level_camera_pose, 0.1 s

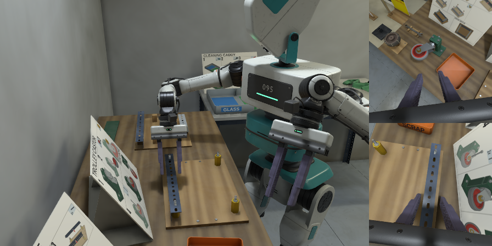R -60 641 1014, 4 92 -38, -100 0 -10, 53. L 214 458 610, -32 87 -39, -77 0 64, 43. Base. Camera 728, -1 41 91, 100 2 0
R485660503504592462400500490053 L553615402468587461423500564043 B500500500

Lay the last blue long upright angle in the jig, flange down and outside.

R481656515504593463401500489053 L553614403
